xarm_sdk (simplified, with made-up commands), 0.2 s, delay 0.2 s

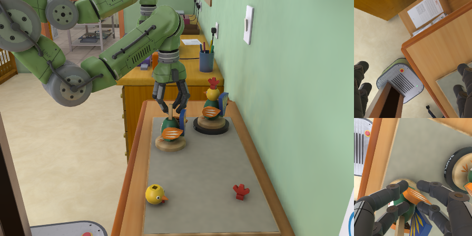R 478 -7 107, 6 2 -100, 98 21 6, 11, tips 19 -14 147, 18 13 146, -18 14 146, -18 -13 147. L 442 294 194, 0 0 -100, 74 -67 0, 126, tips 18 74 147, 18 -74 147, -18 -74 147, -18 74 147. Base. Camera 341 -873 492, 16 89 -43, 99 -17 1
right.set_servo_cartesian([477.9, -6.6, 107.0, 176.5, -0.4, 102.0])
right.set_gripper_position(75)
right.move_thumb(18.5, -13.8, 147.0)
right.move_index(18.4, 13.3, 146.3)
right.move_middle(-18.4, 13.6, 146.5)
right.move_ring(-18.4, -13.5, 146.6)
left.set_servo_cartesian([441.8, 293.9, 193.6, -179.9, 0.1, 47.9])
left.set_gripper_position(850)
left.move_thumb(18.4, 74.0, 146.6)
left.move_index(18.4, -74.1, 146.5)
left.move_middle(-18.4, -74.1, 146.5)
left.move_ring(-18.4, 74.1, 146.5)
base.move(0.0, 0.0, 0.0)

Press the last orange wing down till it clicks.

right.set_servo_cartesian([480.2, -6.9, 99.0, 176.5, -0.4, 102.0])
right.set_gripper_position(0)
right.move_thumb(18.5, -4.7, 147.0)
right.move_index(18.4, 7.1, 146.4)
right.move_middle(-18.4, 6.6, 146.6)
right.move_ring(-18.4, -6.1, 146.7)
left.set_servo_cartesian([441.4, 293.8, 193.8, -179.9, 0.0, 47.9])
base.move(-0.1, 0.0, 0.0)
